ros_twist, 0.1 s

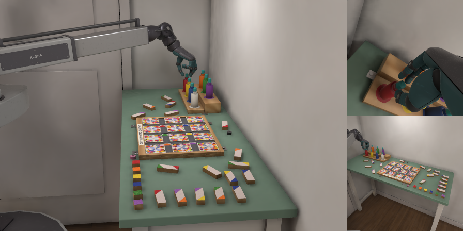R 718 600 105, 0 -1 -100, 99 16 -1, 21, tips 15 29 122, 24 66 123, 6 66 123, -9 31 77, -18 32 69. Base. Camera 988 -1243 557, -17 93 -34, 98 18 0

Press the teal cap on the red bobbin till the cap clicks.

twist: {linear: {x: -0.004, y: 0.010, z: 0.093}, angular: {x: 0.00, y: 0.00, z: 0.00}}
gripper: {position: 0.018}
thumb: {thumb_x: 0.003, thumb_y: 0.033, thumb_z: 0.000}
index: {index_x: 0.000, index_y: -0.049, index_z: -0.010}
middle: {middle_x: 0.010, middle_y: -0.031, middle_z: 0.000}
ring: {ring_x: 0.000, ring_y: 0.000, ring_z: 0.000}
little: {little_x: 0.000, little_y: 0.000, little_z: 0.000}
cmd_vel: {linear: {x: 0.000, y: 0.000}, angular: {z: 0.00}}
